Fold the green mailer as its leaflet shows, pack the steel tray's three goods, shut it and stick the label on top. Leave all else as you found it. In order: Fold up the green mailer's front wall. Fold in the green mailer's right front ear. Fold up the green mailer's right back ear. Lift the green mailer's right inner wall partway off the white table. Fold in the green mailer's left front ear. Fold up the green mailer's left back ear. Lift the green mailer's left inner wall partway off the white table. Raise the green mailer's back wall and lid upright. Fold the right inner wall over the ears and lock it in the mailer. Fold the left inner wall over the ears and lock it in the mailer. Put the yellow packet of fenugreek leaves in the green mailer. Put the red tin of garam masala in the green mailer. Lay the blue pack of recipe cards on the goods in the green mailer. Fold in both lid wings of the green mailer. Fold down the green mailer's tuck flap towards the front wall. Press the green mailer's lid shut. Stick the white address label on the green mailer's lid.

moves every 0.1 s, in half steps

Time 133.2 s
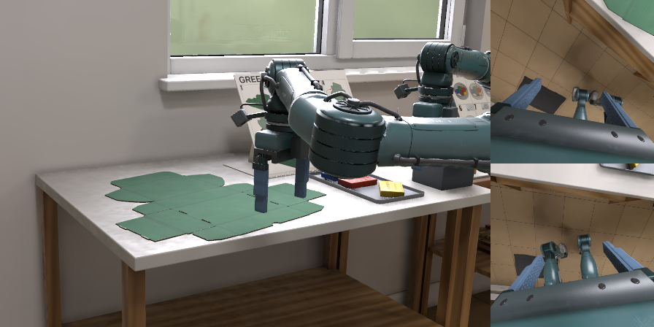C514 R597580593499600500561500579110e648536648 L518586532501600500560500580110e533542459

hold
R500494500 L500494500
R500482500e500482500 L500482500e500482500
R500466500e500466500 L500466500e500464500
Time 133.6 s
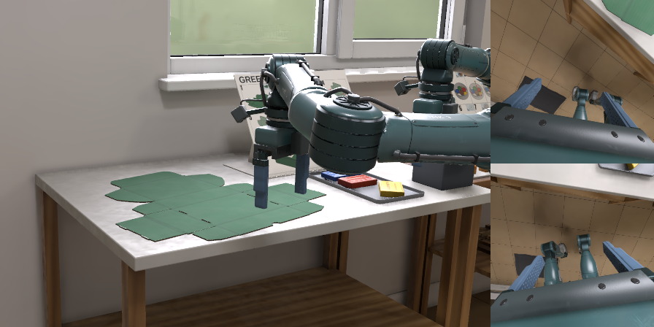C514 R597577593499600500561500579110e648534648 L518583532501600500560500580110e533541459

R500454500e500456500 L500454500e500456500
R500448500e500454500 L500448500e500456502
R500452500e500454500 L500452500e500456500
R500456500e500456500 L500456500e500456500
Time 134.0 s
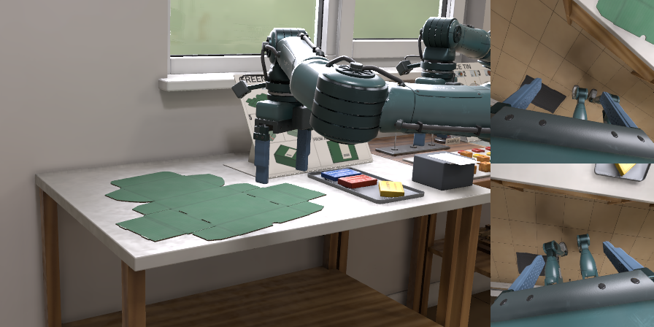C514 R597566593499600500561500579110e648524648 L518573532501600500560500580110e533531459

R500460500e500458500 L500460500e500458500
R500462500e500460500 L500462500e500460500
R500472500e500464500 L500472500e500462498
R500486500 L500486500e500480498
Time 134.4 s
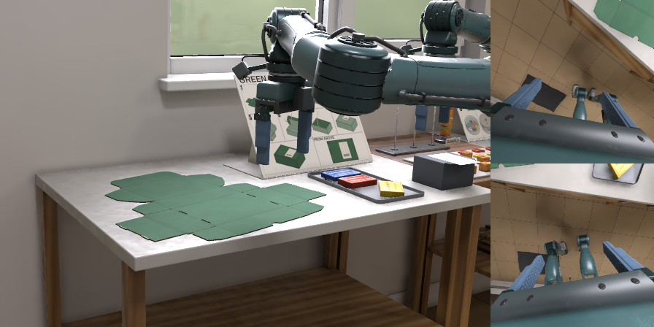C514 R597559593499600501561500579110e648516648 L518565532501600500560500580110e533522459

Le500494500
hold
hold
hold
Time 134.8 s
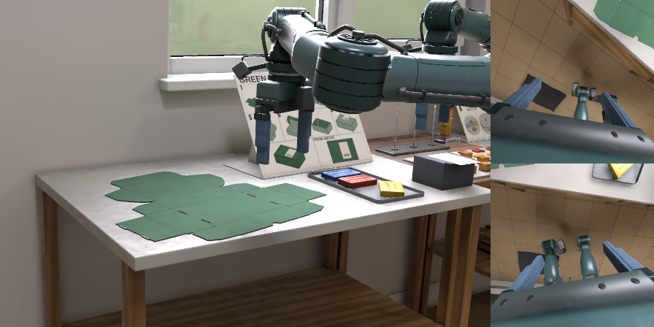C514 R597559593499600500561500579110e648515648 L518565532501600500560500580110e533521459

hold
B504503498
B511508495
B519515492
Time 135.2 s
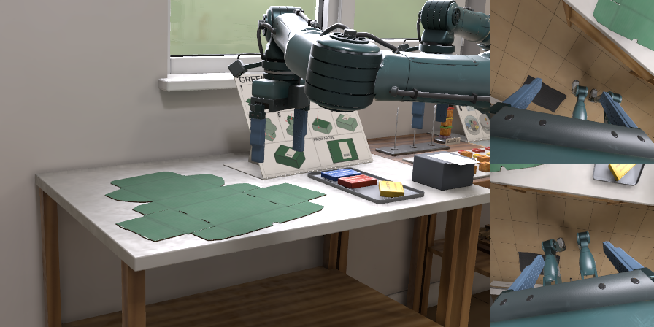C514 R594559593499600500561500579110e646515648 L515565534500600500561500579110e530521460

B527520489
B535525486
B541529484
B544532482
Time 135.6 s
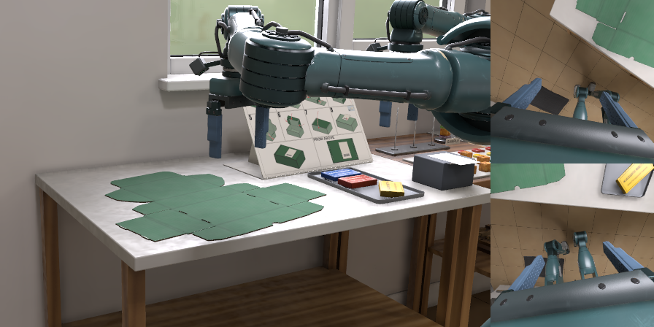C514 R578559596499600500565500576110e634515648 L496565540500600500564500576110e510521465

B546534481
B546534480
B546534481
B544532482
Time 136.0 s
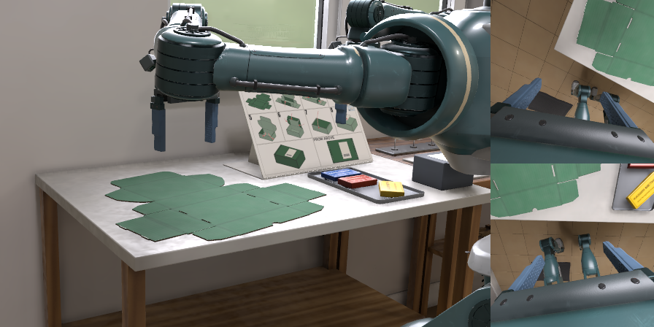C514 R557559601499600501569500572110e616515650 L472565550501600500569500573110e482521474

B540529484
B534525485
B527520488
B520515491
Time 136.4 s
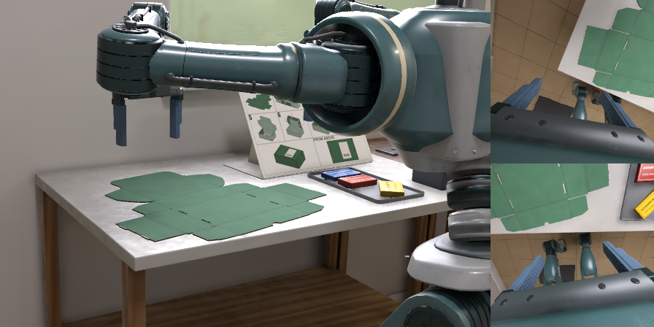C514 R543559605500600501572500569110e603515652 L456566558501600500572500570110e461521482

B512509495
hold
hold
R490520501502474500496 L516516540506526501496 B500500500
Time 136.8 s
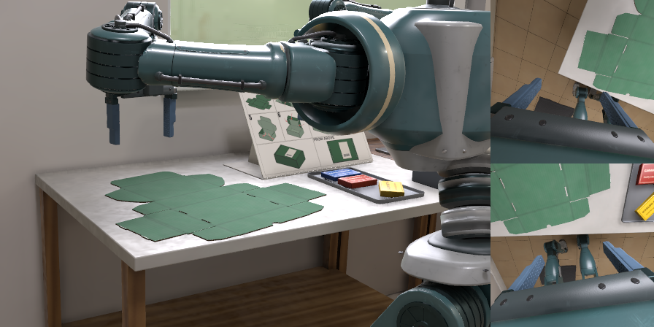C514 R541559606499600501571500570110e600515652 L454565560500600500573499568108e457521484

R476540504502446500492 L527536581512552499492
R469550507502436500500 L531546599516562499500
R471548505504436500497 L535542598516564499497
R472546503504436500500 L535540596516564501500
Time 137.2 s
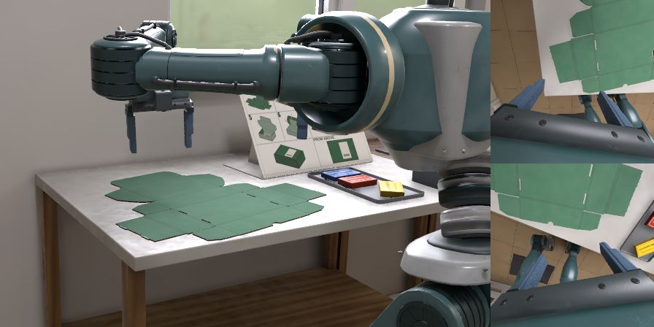C514 R534569607499600503531498595099e595521652 L461575580504599510596494527099e455525497

R470546503502436500496 L533542595516562499496e504522569
R471546505502436500500 L535542596518562500500e508522569
R472546503504434500496 L535540596518562500496e511520571
R472548503504436500500 L536540594516562501500e517526576
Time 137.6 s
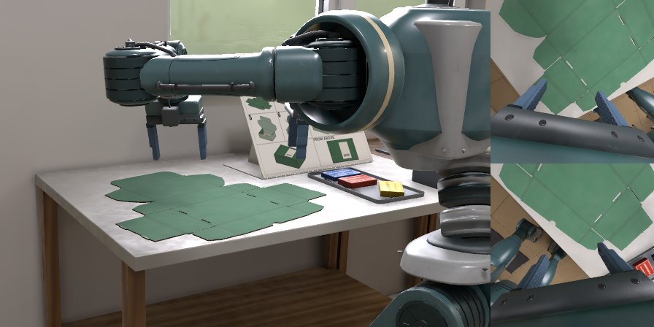C514 R528580608498600505483495598091e591526650 L468584601511598519598493480091e457530513

R472546503502436502496 L536540594516562501496e523532576
R471546505502436502500 L536540594518562500500e529532579
R474548504502438500493 L536544592516560499496e537530580
R480556498502446500500 L535552582514550501500
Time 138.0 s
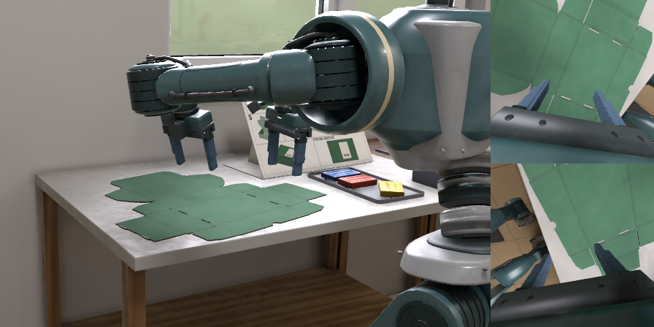C514 R522590609496600505441494581080e587531649 L476593621521595523579497439083e463537530

R490568495502458500490 L536564572510538501497
R503580488500478500500 L533576553506520501500
R511582485e499536494 L529582535
R511566489 L516568518502500500500
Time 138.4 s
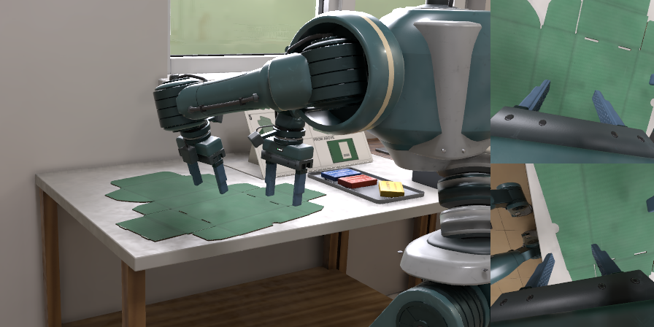C514 R523607607496600504430494571070e586539647 L484610631524594523570500428080e473546543

R505544494500500500500 L505546509
R502538496 L500536502
R500534500 L500534500
R500520500 L500520500
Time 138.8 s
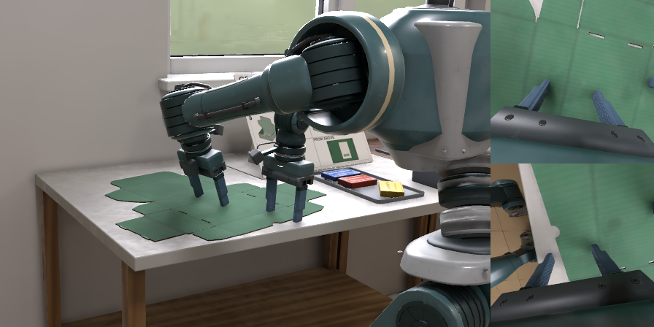C514 R523615606496600504430494571070e586543646 L484615631525594524570500429080e476550544

L500518500
hold
hold
R489502511 L500522500
R480502518 L500524500
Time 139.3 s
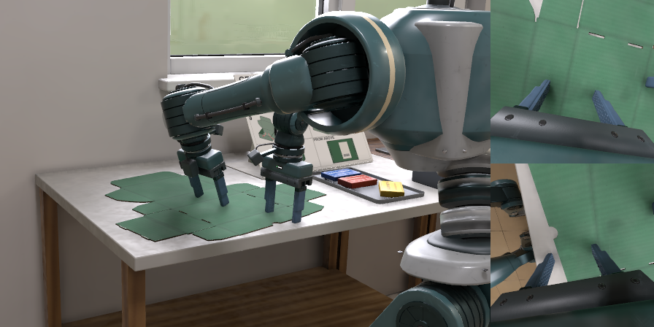C514 R522615607496600504430494571070e585544646 L484616631525594524570500429080e476550545

R478502520 L502524498
R484502517 L504524496
R489502513
R491500511
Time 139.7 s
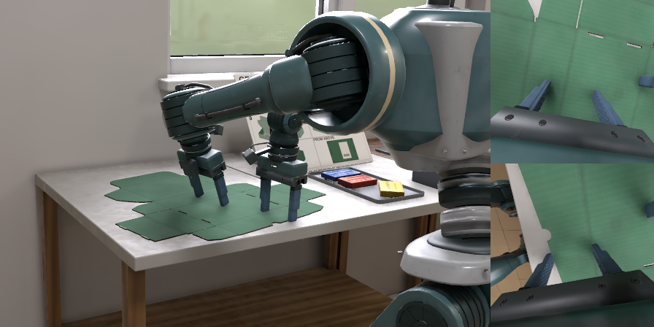C514 R520615609497600503430496571072e584544646 L484615631525594524570500429079e476550544

R491498509 L504526496
R491494509
R491488509
R491484509
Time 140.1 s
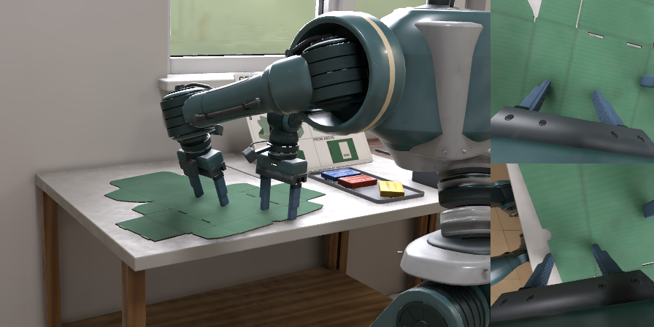C514 R520614609497600503430496571072e584543646 L484616631525594524570500429079e476550544

R491480511
R489478513
R487476513
R487476513
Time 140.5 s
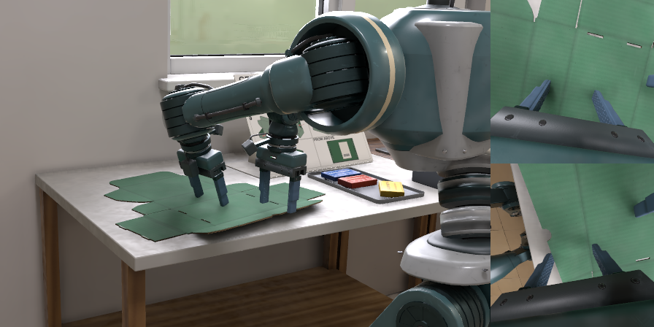C514 R519610610497600503430496571072e585541646 L484616631525594524570500429079e476550544

R487482513
hold
hold
hold
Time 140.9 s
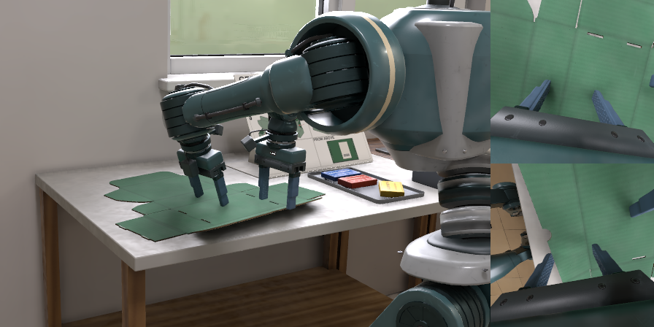C514 R519608610497600503430496571072e584540646 L484616631525594524570500429079e476550544

R498500500
R507506493
R509520491
R509534491
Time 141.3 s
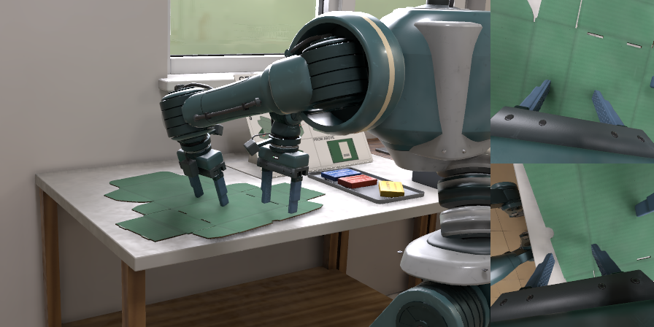C514 R520611608496600504430494571070e585542646 L484616631525594524570500429079e476550544

R504532496
R500522502
R491510507
R489502509502500502500e494492499
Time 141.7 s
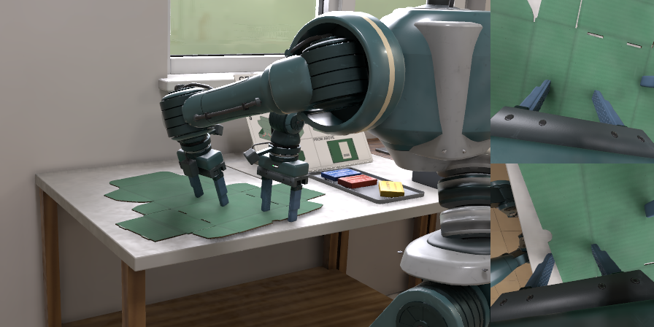C514 R520615609496600504430494571070e585544646 L484616631525594524570500429079e476550544

R493494507511500511500
R495486506520500520500
R497482506524500524500
R497478506526500526500
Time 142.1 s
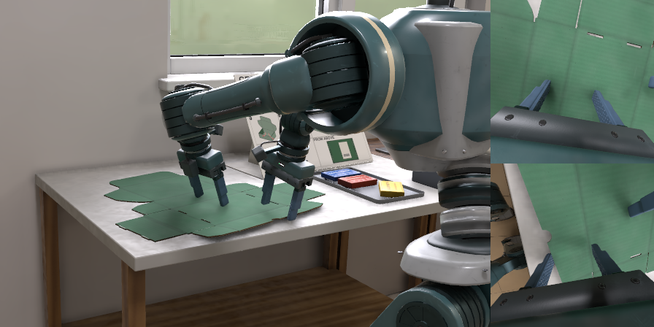C514 R520612609481597518432474569071e586542647 L484616631525594524570500429079e476550544

R497474506528500527500
R495472506528500527500
R495470506528502527500
R493468507528502527500
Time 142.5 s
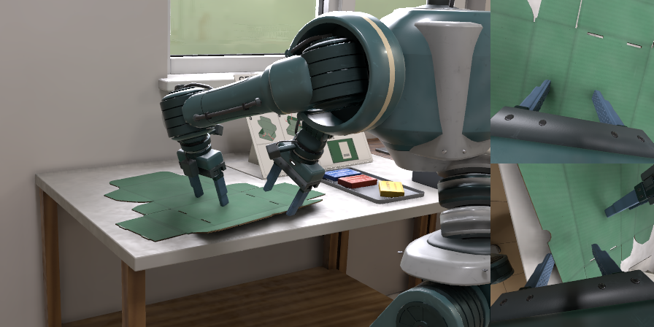C514 R520606609464586537440448561071e585541647 L484616631525594524570500429079e476550544

R491464509526500526500e488490497
R489460513524500524496e488486497
R478464524518500518500e492484499
R469472533513500513486e498484502
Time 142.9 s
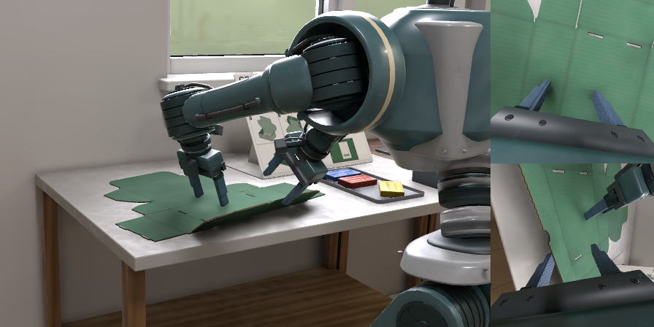C514 R517599611452573548448432552064e583539646 L484616631525594524570500429079e476550544

R469482535509500509500
R471492529504502504482
R473502528502502502500
R473506528502500502488
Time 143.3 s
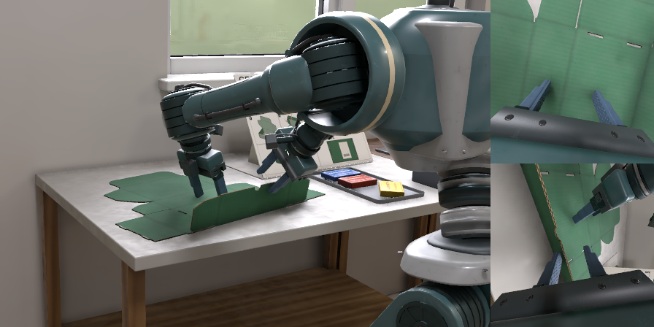C514 R512598617451571550450430551038e584538646 L484616631525594524570500429079e476550544

R475510530
R473512530
R473514528
R475518528
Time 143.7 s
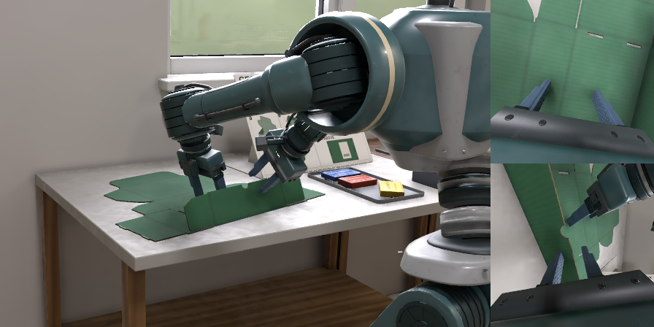C514 R507600622450571550451429551035e584538647 L484616631525594524570500429079e476550544

R478520526
R480522522
R489516515
R495508510
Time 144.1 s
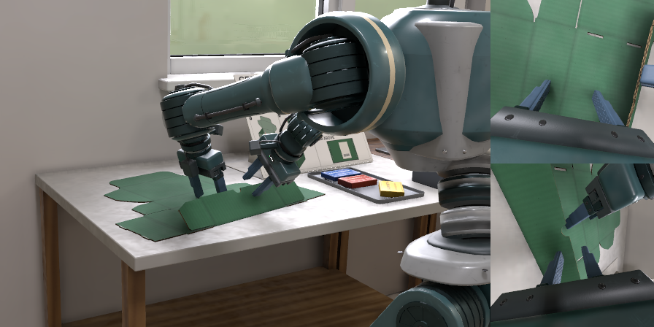C514 R504602624450571550451429551035e584539646 L484615631525594524570500429079e476550544

hold
hold
hold
hold
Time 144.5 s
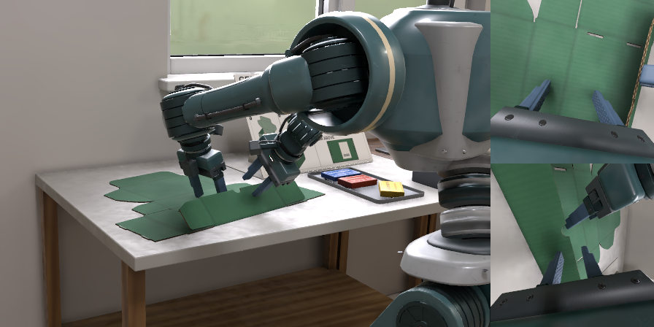C514 R504603624450571550451429551035e584539646 L484616631525594524570500429079e476550544

hold
R515486489487500485500
R537466467471500469500e509456511
R553466451463500462500e511456511
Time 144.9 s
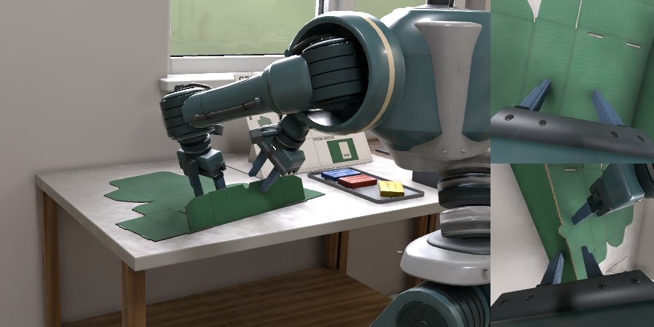C514 R510598620461583539442445559035e584535647 L484616631525594524570500429079e476550544

R559470447463500464514e511470507
R556460457476500476500e517474510
R548448476491504493517e521468510
R545462496492522503500e533486513
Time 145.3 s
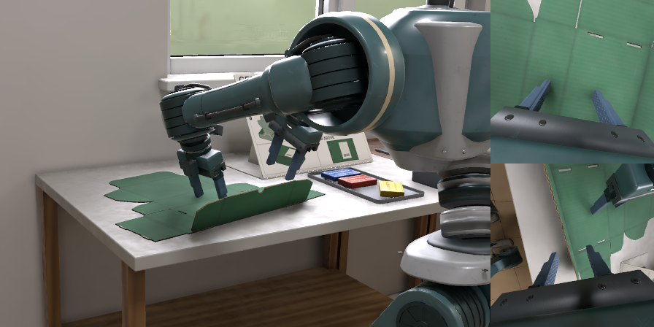C514 R521589612473592527438462568052e588528649 L484616631525594524570500429079e476550544

R541486514487542509503e539506512
R540504524485554513500e549516515
R542512526485556515503
R542516528485556513500
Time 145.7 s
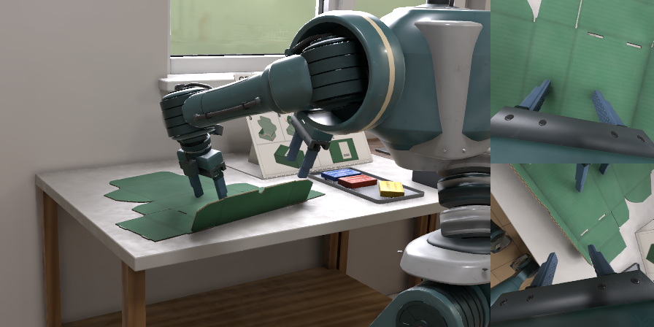C514 R530590617474593527473466590058e599531652 L484616631525594524570500429079e476550544

R542514528485554513503
R542514528483556512500
R540514528483556514503
R542516528485556515500
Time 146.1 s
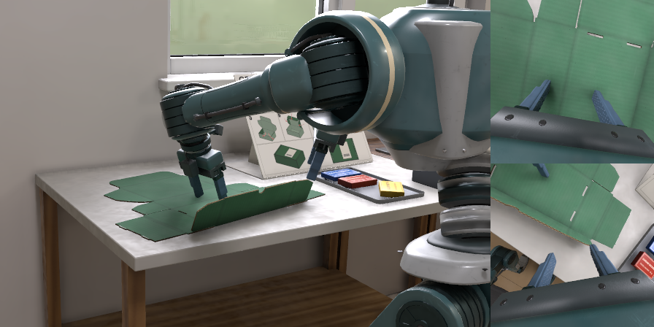C514 R540593623475593526516478596064e612536654 L484616631525594524570500429079e476550544

R542514528485556513503
R542514526485556513500e560506498
R540514528485556515503e559502493
R542514528485556515500
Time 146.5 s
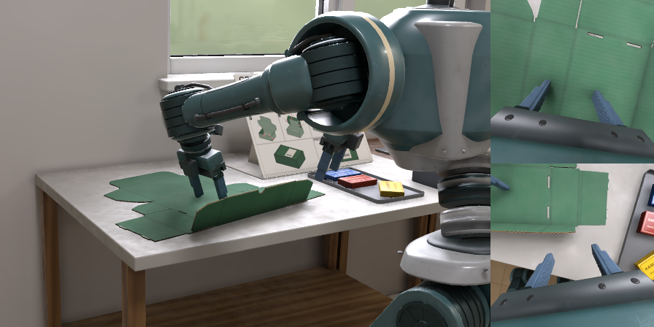C514 R549596628475594525556493582070e625538653 L484616631525594524570500429079e476550544

R538512526485552513500
R523508516491530507500
R507504507496510502500
R500502502
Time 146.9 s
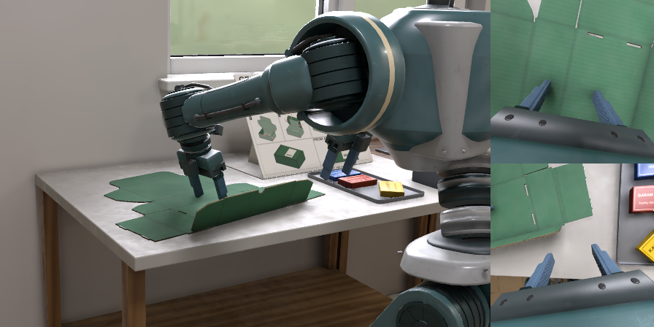C514 R553597631476594524571500570070e634538651 L484616631525594524570500429079e476550544

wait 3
R498502502
hold
R498502502
hold
hold
R489524513
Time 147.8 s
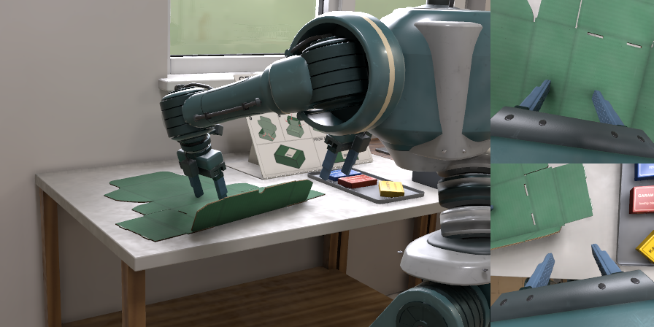C514 R553597632476594524571500570070e634538651 L484616631525594524570500429079e476550544

R479546528
R470546537
R464530543500498500500
R452508544
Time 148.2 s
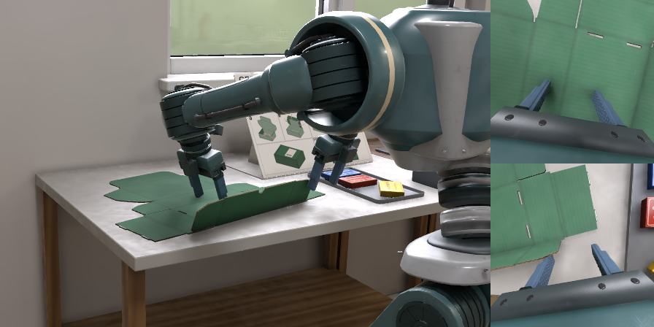C514 R546605640476594524571500571070e630542652 L484616631525594524570500429079e476550544

R444490539
R436482522e445490509
R432482502
R432486480
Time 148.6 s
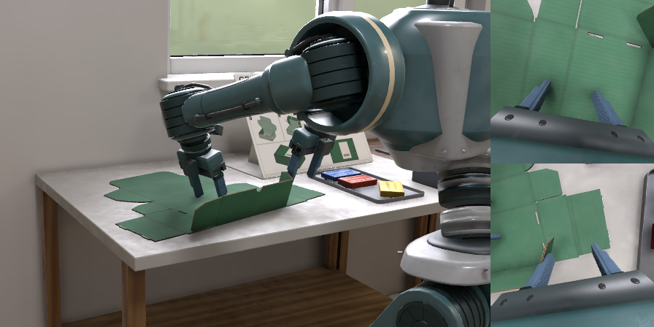C514 R532602642476594524571500571070e618541653 L484616631525594524570500429079e476550544

R439492464
R454502450
R469510443
R486510459
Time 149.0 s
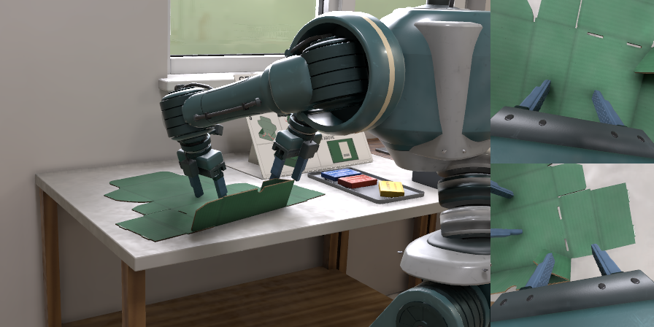C514 R524602632476594524571500571070e605544652 L484616631525594524570500429079e476550544

hold
R498502500
R500502502500500500500
R501500508
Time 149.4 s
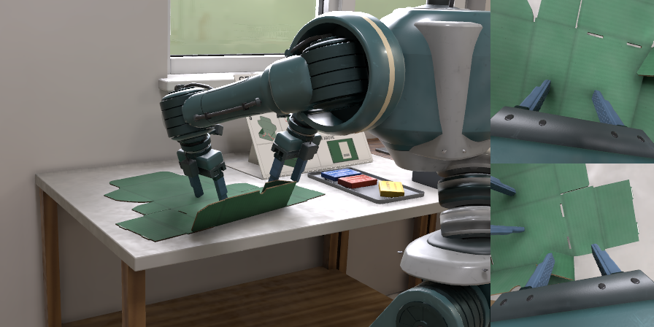C514 R523602631476594524571500571070e604544651 L484616631525594524570500429079e476550544

R512486539
R525470573
R528458587e555464511
R518458584e541464508
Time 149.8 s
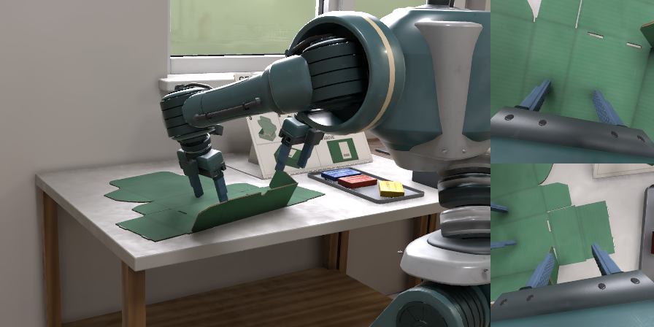C514 R528595646476594524571500571070e613540653 L484616631525594524570500429079e476550544

R483478575491500493500
R446506561483500486500
R425522551479500484500
R419528547477500484500
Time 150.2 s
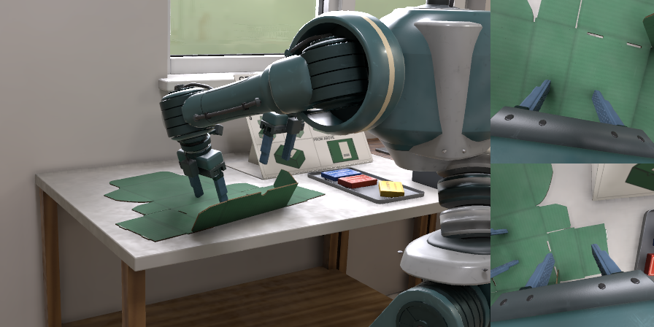C514 R517596658485598511571503571070e604538653 L484616631525594524570500429079e476550544

R430526540479500486500
R439524532483500486500
R447526529485498489500
R458544522489498491500
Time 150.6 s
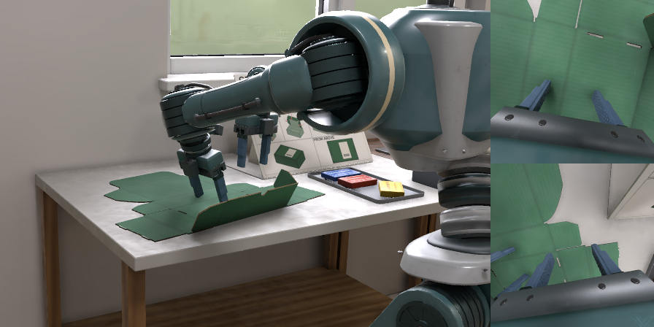C514 R504601665494600497570506571070e582540645 L484616631525594524570500429079e476550544

R472564516494500495500
R485562509498500498500
R496546504
R500536500
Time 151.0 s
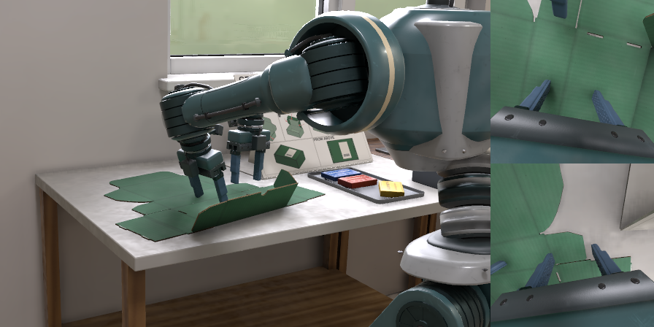C514 R502612666495600495570507571070e572545638 L484616631525594524570500429079e476550544

R500534502
R498522500
R498512500
hold
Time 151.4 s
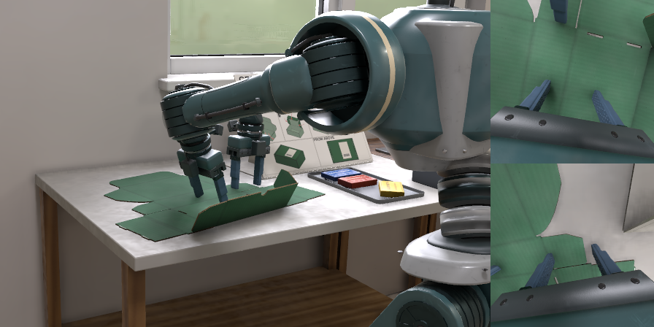C514 R502614666496600496571505571070e571546637 L484615631525594524570500429079e476550544

hold
R491506491
R484502482
R482502480
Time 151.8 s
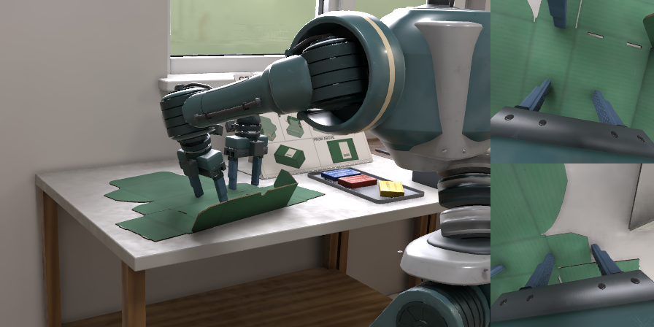C514 R500614664496600496571505571071e570546636 L484616631525594524570500429079e476550544

R489502489
R493502493
hold
R493500493
R493496493
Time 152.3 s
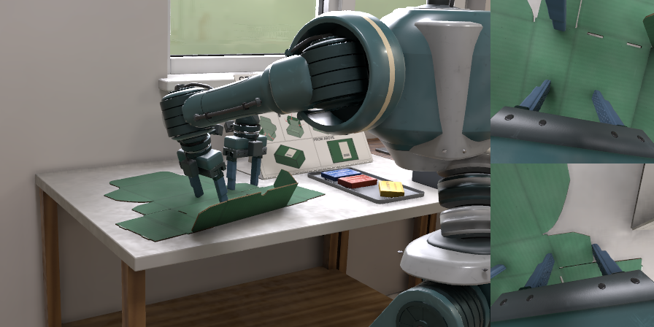C514 R500614664496600497571505570072e570546636 L484616631525594524570500429079e476550544

R493490493
R493486493
R491484491
R491482491
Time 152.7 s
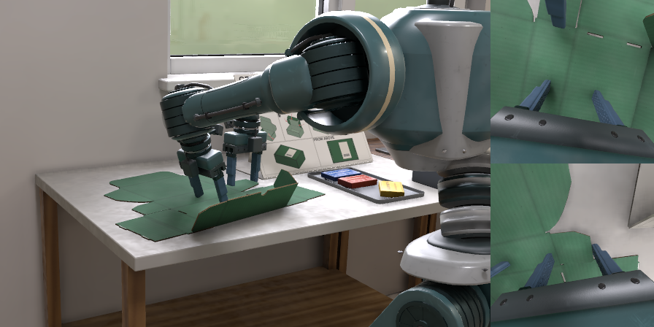C514 R500611664496600497571505570072e570545636 L484616631525594524570500429079e476550544

R489478489498500502500e499486506
R489480489e499484506
R494492495
R502508502
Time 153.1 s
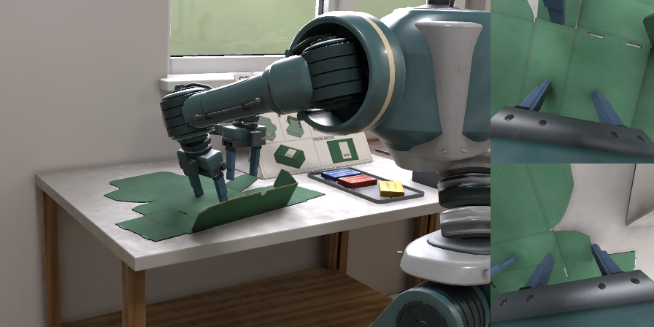C514 R499608663496600497571505570071e571543638 L484616631525594524570500429079e476550544

R505522507
R505532507
R502528502
R498520500
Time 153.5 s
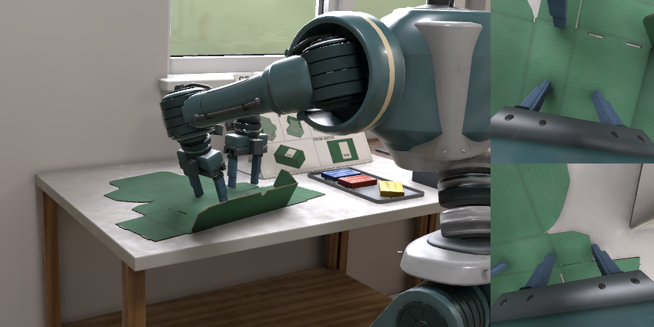C514 R500614664495600496571506570070e571545637 L484616631525594524570500429079e476550544

R492510495
R491506493498500502500
R493500493491500513500
R494494495484500525500
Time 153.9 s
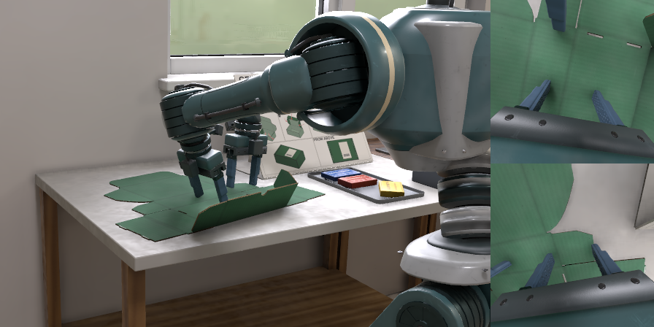C514 R499613663490599493570513570071e572546637 L484616631525594524570500429079e476550544

R498488498479502532500
R498482498479502534500
R496478500479504532500
R498474502479504532500
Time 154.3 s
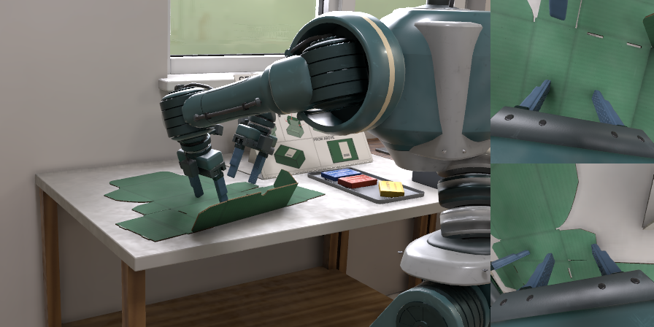C514 R499609663466592478565539565070e584549644 L484616631525594524570500429079e476550544

R498474500479504532500
R498472500479504532500
R496470498479504530500e539514508
R492470495481504526496e530510505
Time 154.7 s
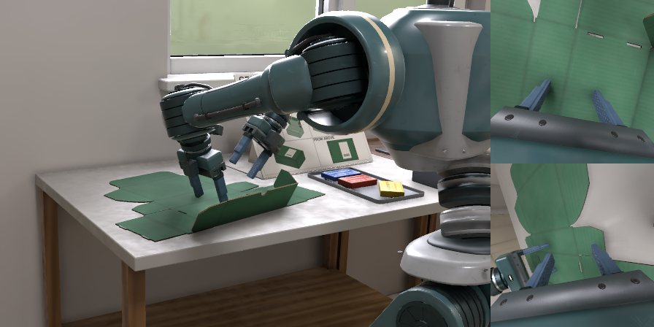C514 R498602662445577467555563555070e594553646 L484616631525594524570500429079e476550544

R481472484484504521500
R472478475489504513486
R472488473
R476498478498500502481
